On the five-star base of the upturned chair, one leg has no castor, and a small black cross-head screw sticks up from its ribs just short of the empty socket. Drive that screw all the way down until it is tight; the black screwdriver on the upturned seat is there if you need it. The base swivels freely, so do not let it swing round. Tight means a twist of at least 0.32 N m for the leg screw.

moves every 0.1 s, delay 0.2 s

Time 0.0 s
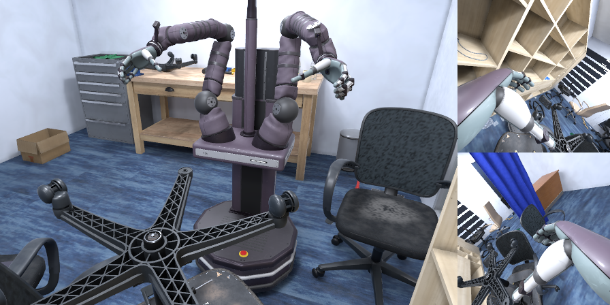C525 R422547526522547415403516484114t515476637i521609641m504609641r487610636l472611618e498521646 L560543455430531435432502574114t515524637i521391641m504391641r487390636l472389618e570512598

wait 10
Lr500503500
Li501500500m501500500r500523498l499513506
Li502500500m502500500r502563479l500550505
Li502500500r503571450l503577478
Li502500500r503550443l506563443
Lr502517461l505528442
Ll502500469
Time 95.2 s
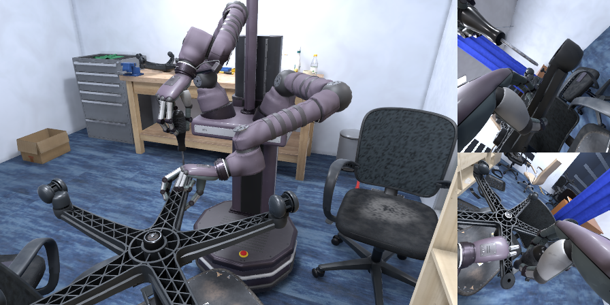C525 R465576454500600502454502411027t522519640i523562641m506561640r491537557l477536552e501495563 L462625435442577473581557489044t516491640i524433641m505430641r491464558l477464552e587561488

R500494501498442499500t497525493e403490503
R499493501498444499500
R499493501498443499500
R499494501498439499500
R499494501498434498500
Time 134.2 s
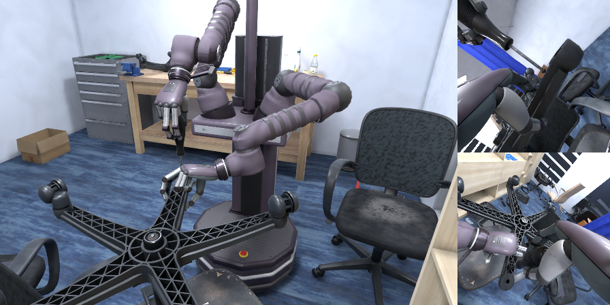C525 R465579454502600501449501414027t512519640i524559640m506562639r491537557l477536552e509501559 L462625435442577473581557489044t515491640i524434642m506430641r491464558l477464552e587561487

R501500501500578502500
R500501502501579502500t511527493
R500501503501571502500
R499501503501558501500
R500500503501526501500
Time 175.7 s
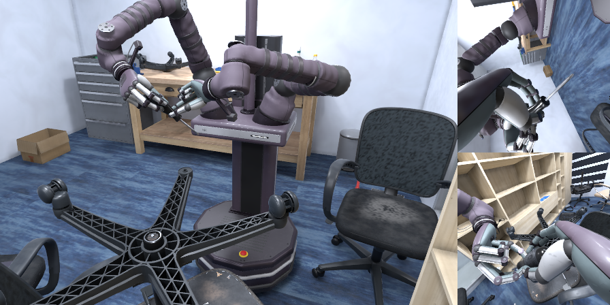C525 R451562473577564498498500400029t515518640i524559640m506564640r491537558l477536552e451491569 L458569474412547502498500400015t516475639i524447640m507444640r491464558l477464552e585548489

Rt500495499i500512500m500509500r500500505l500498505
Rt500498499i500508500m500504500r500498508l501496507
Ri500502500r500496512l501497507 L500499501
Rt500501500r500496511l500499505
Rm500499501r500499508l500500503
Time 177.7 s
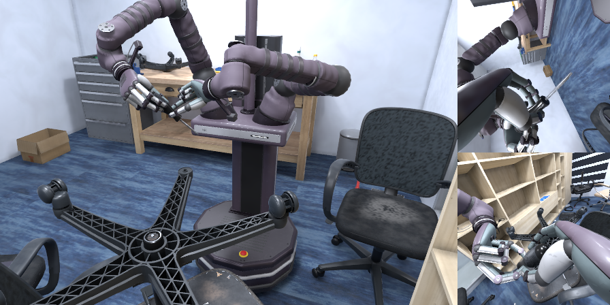C525 R451562473577564498498500400042t515513639i524570640m506571641r492532571l478532562e451491569 L458569474412547502498500400015t516475639i523446640m505445640r491464558l477464552e585548489

R499500498503497503500r499501499 Lt500468488
R498501497503497503500
R499500497502497503500
R499501499502498503500
Rr500500501
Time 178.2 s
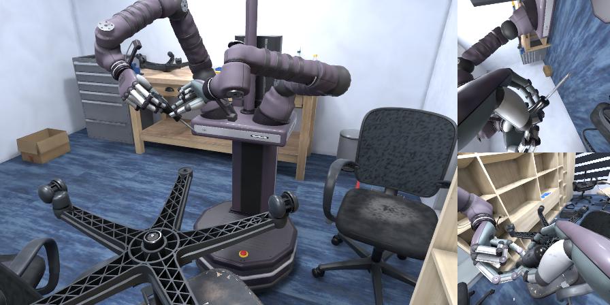C525 R450563472575566503501503400042t515513639i524570640m506571641r491533568l478532562e451492566 L458569473412547502498500400015t516475639i523446640m505445640r491464558l477464552e585548489

hold
hold
Rr500499502
R501499501
hold
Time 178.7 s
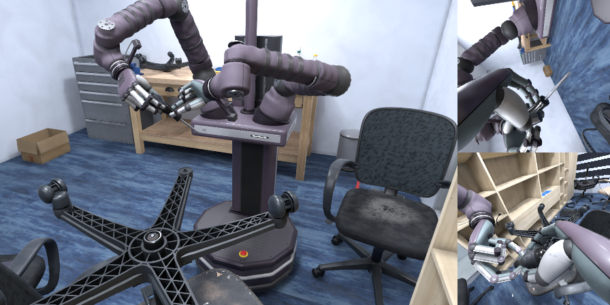C525 R450563472574567504502504400042t515513639i524570640m506571641r491533569l478532562e452493565 L458569474412547502498500400015t516475639i523446640m505444640r491464558l477464552e585548489

Rr501500502
hold
hold
Rr500500501
hold
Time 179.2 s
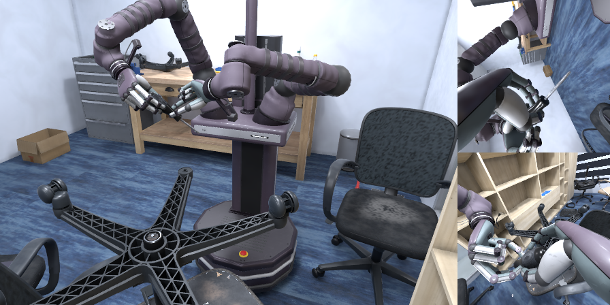C525 R450563472574567504502504400042t515513639i524570640m506571641r492532570l478532562e452492565 L459569473412547502498500400015t516475639i523446640m505444640r491464558l477464552e585548489

Lt499468489m500516492
hold
hold
hold
hold
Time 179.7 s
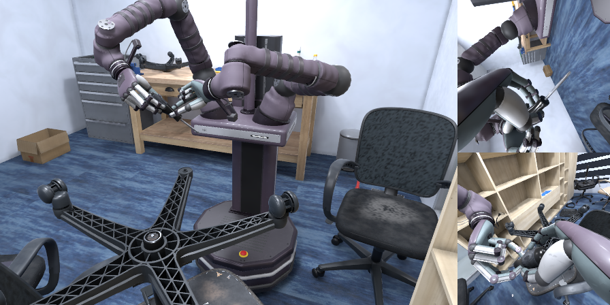C525 R450563472574567504502504400042t515513639i524570640m506571641r492532570l478532562e452492565 L459569473412547502498500400015t516475639i523446640m506444640r491464558l477464552e585548489

R500500501500500498500
R499501501500500496500r499500501
R498501501500500495500
R498501501499500495500
R499500501499500496500
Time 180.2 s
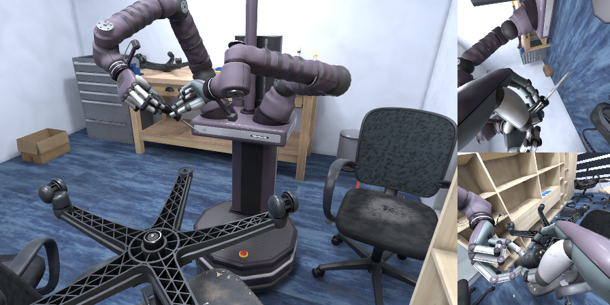C525 R449563472576565504502504400042t515513639i524570640m506571641r491532571l478532562e451493565 L458569474412547502498500400015t515475639i523446640m506444641r491464558l477464552e585548489

hold
hold
Rr501500500
hold
Rr501500499
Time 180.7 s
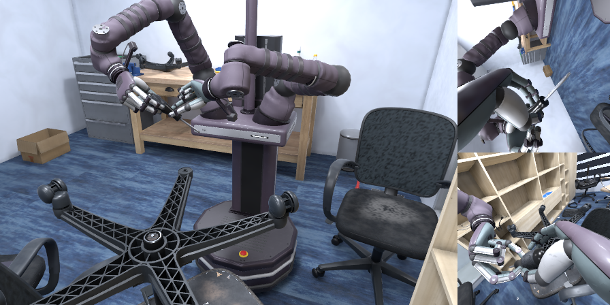C525 R449563472578562504502504400043t515513639i524570640m506571641r491532571l478532562e450494564 L458569474412547502498500400015t514475639i523447640m506444641r491464558l477464552e585548489

Rt500501501r500500499
Rt500500501i500496500m500495499
Rm500495500
Rt500500499i500496500m500495500
Ri500496500m500496500
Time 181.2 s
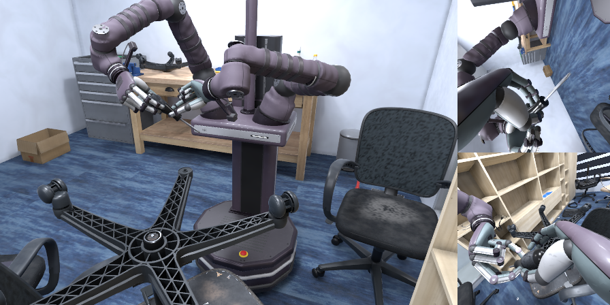C525 R449563472578562504502504400040t515512640i524567640m506567640r491532570l478532562e450494564 L458569474412547502498500400015t514475639i523447640m506444641r491464558l477464552e585548489

Ri500496500m500495500
Ri500496500m500495500
Rt500501500i500496500m500495500
Ri500496500m500495500
Ri500496500m500498500
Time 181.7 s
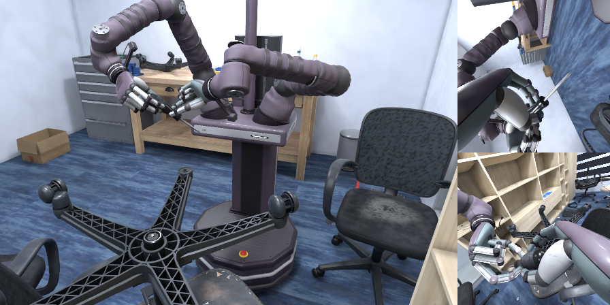C525 R449563472578562504502504400033t515512639i524561640m506560641r491532570l478532562e450494564 L458569474412547502498500400015t514475639i523447640m506444641r491464558l477464552e585548489

Ri500496500m500501499 Lt501469489m500518491
Ri500496500m500501499
Ri500498500
Rt501511499i499497499m500495499r500500499
Rt502522497i498492497m500490497r500501497l500501497
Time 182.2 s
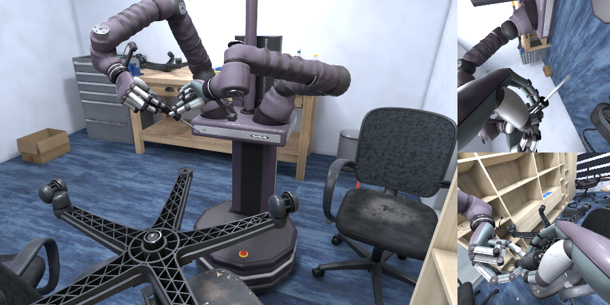C525 R449563472578562504502504400032t515511639i524557641m506560640r491532570l478532562e450494564 L458569474412547502498500400015t514475639i523447640m508444641r491464558l477464552e585548489

Rt503533493i497487494m500486494r500500496l500500497
Rr500500496l500500497 Lt502468489m498517491
Rt502525495i498489496m499489495r500501496l500500497
Ri498490496r500501496
Rr500501497l500501497
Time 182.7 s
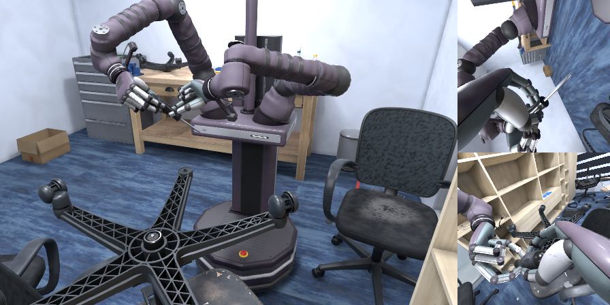C525 R449563472578562504502504400028t515514640i524556640m507558640r491533565l478532558e450494564 L458569473412547502498500400015t514475639i523447640m507444641r491464558l477464552e585548489

Rr500501497l500501497
Lt503468489
Rr500501497l499501497
hold
Rr500501498l499501498
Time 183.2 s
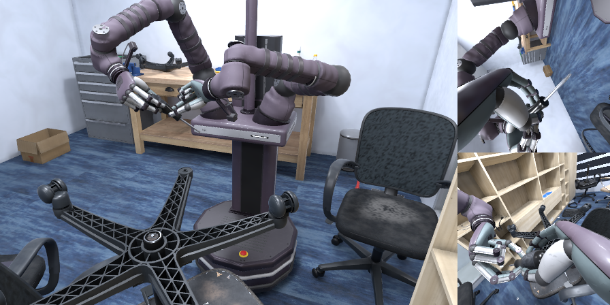C525 R449563472578562504502504400028t515514640i524557640m506558640r491534560l478533554e450494564 L458569474412547502498500400015t514475639i523447640m507444641r491464558l477464552e585548489

hold
Rr499502499l500502499 Lt503468489m498518490
hold
hold
hold
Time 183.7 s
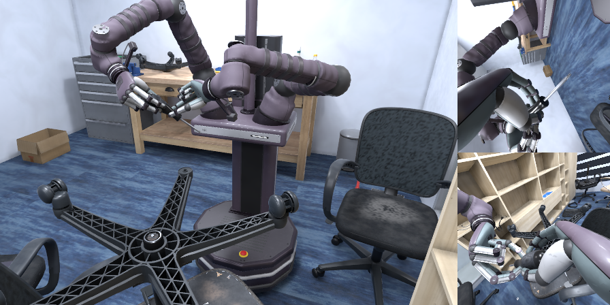C525 R449563472578562504502504400028t515514640i524557640m506558640r490537558l477536552e450494564 L458569474412547502498500400015t514475639i523447640m507444641r491464558l477464552e585548489

hold
hold
hold
Lt504468489i497516493
hold
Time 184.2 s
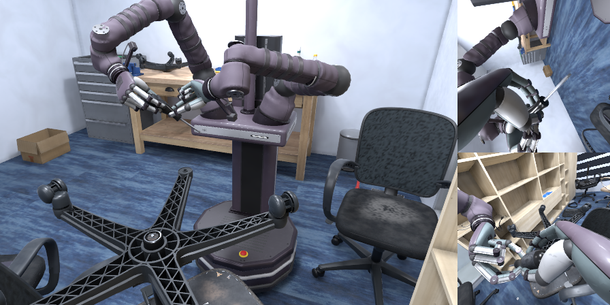C525 R449563472578562504502504400028t515514640i524557640m506558640r490537558l477536552e450494564 L458569474412547502498500400015t514475639i523447640m507444641r491464558l477464552e585548489

hold
hold
hold
hold
hold
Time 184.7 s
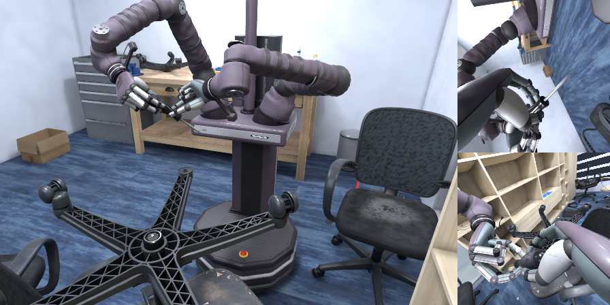C525 R449563472578562504502504400028t515514640i524557640m506558640r490537558l477536552e450494564 L458569474412547502498500400015t515475639i524447640m507444641r491464558l477464552e585548489

hold
hold
hold
hold
Lt505468489
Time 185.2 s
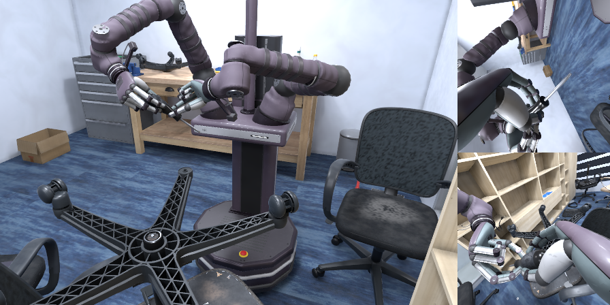C525 R449563472578562504502504400028t515514640i524557640m506558640r490537558l477536552e450494564 L458569474412547502498500400015t515475639i524447640m507444641r491464558l477464552e585548489

hold
hold
hold
Rt501518497i498492497m500491496
Rt500506499i499497499m500497499
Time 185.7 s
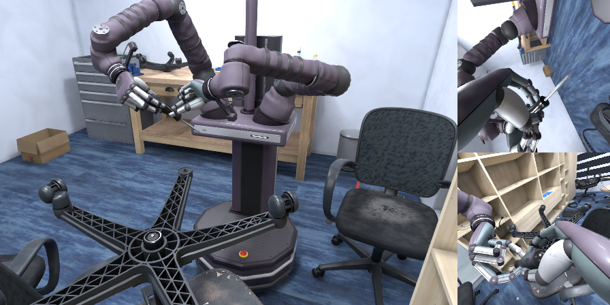C525 R449563472578562504502504400028t515514640i524557640m506558640r490537558l477536552e450494564 L458569474412547502498500400015t515475639i524447640m507444641r491464558l477464552e585548489

Rt500499500i500501500m500501500
Rt500497500i500503500m500503500
Rt500495500i500505500m500505500
Rt500493500i500514500m500513500r500498505l500498504
Rt500498500i500512500m500511500r501496508l501496507
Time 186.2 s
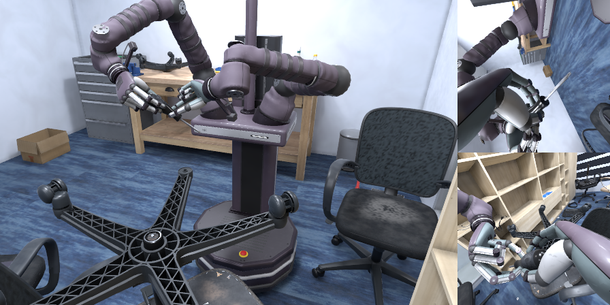C525 R449563472578562504502504400035t515511640i524560641m506562640r490537558l477536552e450494564 L458569474412547502498500400015t516475639i525447641m507444640r491464558l477464552e585548489

Rt500503500i500507500m500507500r501496508l500497508
Rt500505500m500501500r501499506l500499506
R500500502500501500500r500499505l500499504
R500501503499502499500
R499501504498503498500t500501500
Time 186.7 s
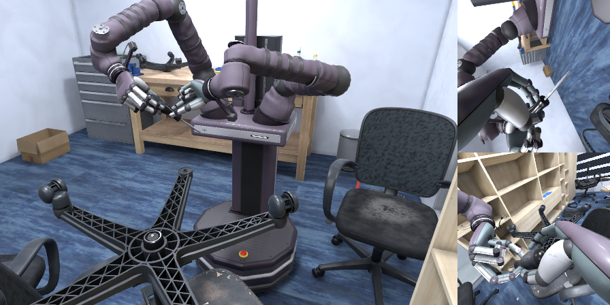C525 R449563472578562503501504400045t515512640i524571641m506572641r491532569l478532562e450494564 L458569474412547502498500400015t517475639i525447641m507445640r491464558l477464552e585548489

R499501506497504497500l500500501
R498501505497504497500
R499500505
R499500503499502499500
hold
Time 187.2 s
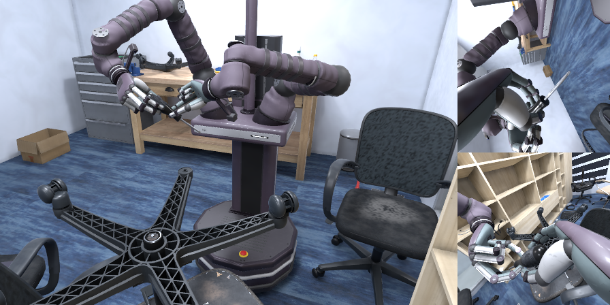C525 R448564473580560498497501400044t515512640i524571641m506572641r491532570l478532563e448493567 L458569474412547502498500400015t517475639i525447641m507445640r491464558l477464552e585548489

hold
hold
Rt500505500i500495500m500495500
hold
Ri500495500m500495500
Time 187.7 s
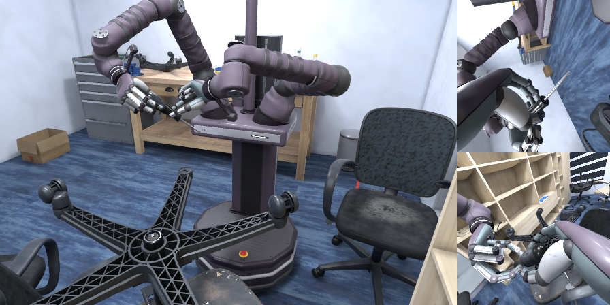C525 R448564473580559497496500400042t515513640i524570641m506571641r491532570l478532563e448493567 L458569474412547502498500400015t517475639i525447641m507445640r491464558l477464552e585548489

Rt500504500i500495500m500495500
Rt500504500i500495500m500495500
Rt500504500i500499500m500495500
Rt500501500i500498500m500499500
Rt501513497i499492497m500495497r500500499l500500498
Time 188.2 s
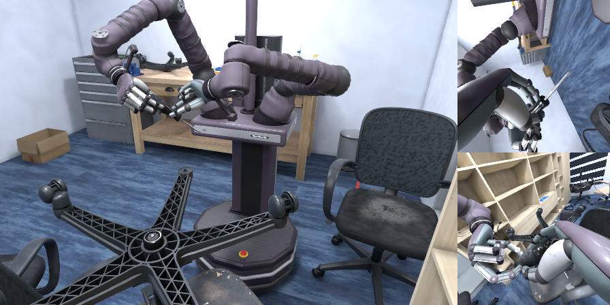C525 R448564473580559497496500400031t515518640i524565641m506563641r491532570l478532563e448493567 L458569474412547502498500400015t516475639i525447641m507444640r491464558l477464552e585548489

Rt502525494i498486495m500489495r500500496l500500497
Rm500489495
Rt502524494i498486496m500488496r500500496l500501497 Lt503468489i495517492
Rt502524494r500501496l500501497
Rl500501497
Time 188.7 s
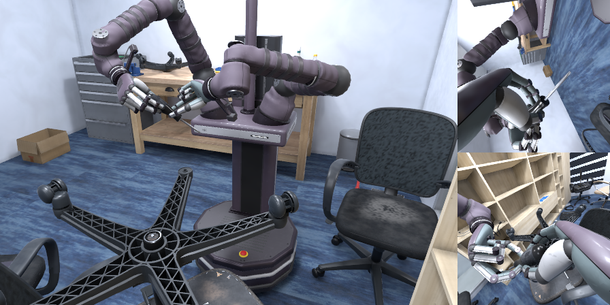C525 R448564473580559497496500400028t515520639i524564641m506562640r491532566l478532560e448493567 L458569474412547502498500400015t516475639i524447641m507444640r491464558l477464552e585548489

Ri497486495r500501497l500501497
Rr500501497l500501497
hold
Rr500501497l500501497
hold
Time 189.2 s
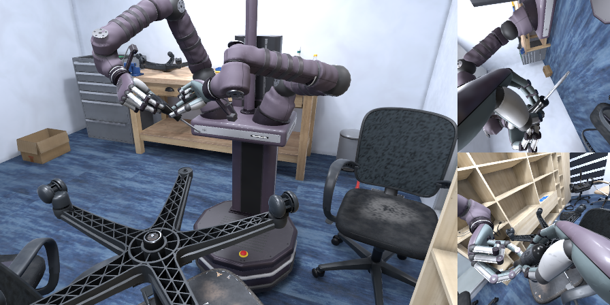C525 R448564473580559497496500400028t515520639i524564641m506562640r491534560l478534555e448493567 L458569474412547502498500400015t516475639i522447641m507444640r491464558l477464552e585548489

hold
Rr500502499l499501499
hold
hold
Lt502469489i498517492m499518490
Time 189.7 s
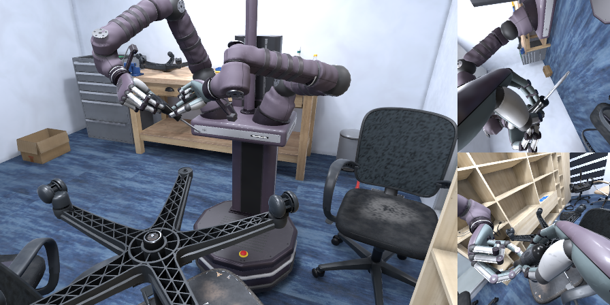C525 R448564473580559497496500400028t515520639i524564641m506562640r491536558l477535552e448493567 L458569474412547502498500400015t516475639i522447641m507444640r491464558l477464552e585548489

hold
hold
hold
hold
hold
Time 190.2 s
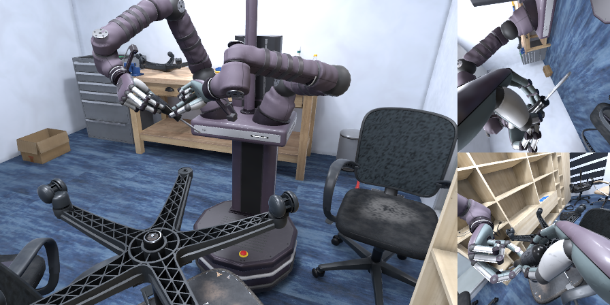C525 R448564473580559497496500400028t515520640i524563641m506562640r491536558l477535552e448493567 L458569474412547502498500400015t516475639i524447641m509445640r491464558l477464552e585548489

hold
hold
hold
hold
hold
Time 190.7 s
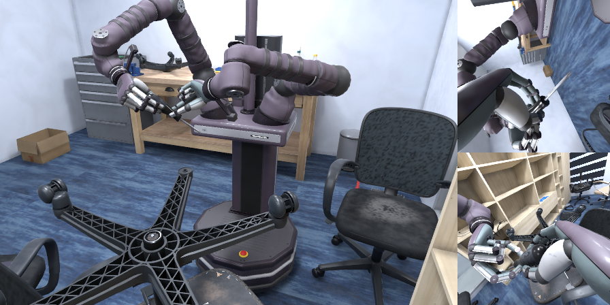C525 R448564473580559497496500400028t515520640i524563641m506562640r491536558l477535552e448493567 L458569474412547502498500400015t516475639i524447641m509445640r491464558l477464552e585548489

hold
hold
hold
hold
hold
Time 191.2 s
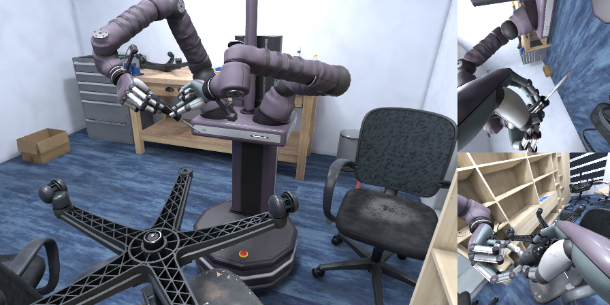C525 R448564473580559497496500400028t515520640i524563641m506562640r491536558l477535552e448493567 L458569474412547502498500400015t516475639i524447641m509445640r491464558l477464552e585548489

hold
Lt501480495i497510496m498511495
Lt500497499i499502499m499502499
Lt500502500i500498500m500498500
Lt500503500i501496500m501496500
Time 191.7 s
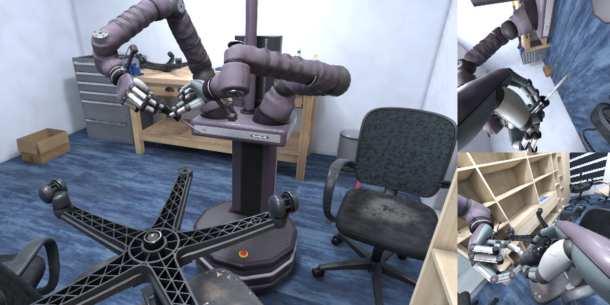C525 R448564473580559497496500400028t515520640i524563641m506562640r491536558l477535552e448493567 L458569474412547502498500400016t516476639i524447641m508444641r491464558l477464552e585548489

Lt500507500i501490500m501492500r500501502l500501502
Lt499519499i500479499m500480499r500502506l500502505
Lt499522500i499475500m498478500r500504508l500502505
Lt499515500i499481500m498482500r500503508l500501506
Lr500502506l500502505
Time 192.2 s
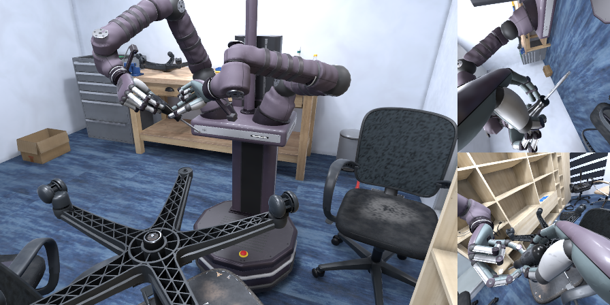C525 R448564473580559497496500400028t515520640i524563641m506562640r491536558l477535552e448493567 L458569474412547502498500400061t515497639i524422641m508421640r491467565l477466557e585548489

Lm499497500l500502504
Lr500500502l500502503
hold
hold
hold
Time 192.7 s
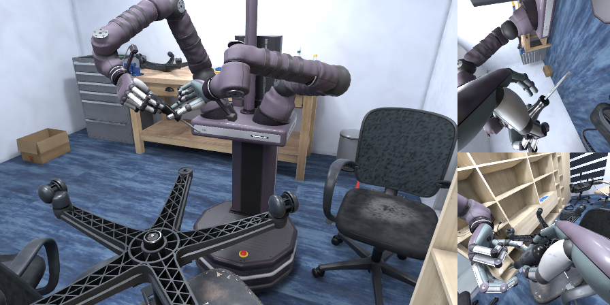C525 R448564473580559497496500400028t515520640i524563641m506562640r491536558l477535552e448493567 L458569474412547502498500400069t515500639i524416641m506416640r491468570l477469562e585548489

L503498501
L508495501
R500499501499500501500 L516491500
R500498501499498503500 L527487498501499500500
R500497501498496508500 L532492492504495499500
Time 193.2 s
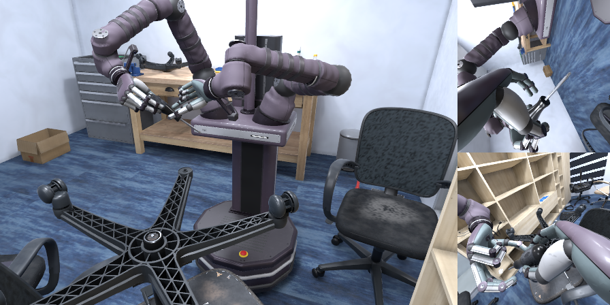C525 R448564473580560497496500400028t515520640i524563641m506562640r491536558l477535552e448493567 L461568473412547502498500400069t515500639i524416641m506416640r491468570l477469563e587548489

R500495500497493514500 L528508479511487498500
R500493500496490521500 L519526466517480497500
R500491500494487527500 L511540456522474496500
R499490500493485531500 L506548451524472496500
R500490501493484534500e524490507 L505550450525470496500
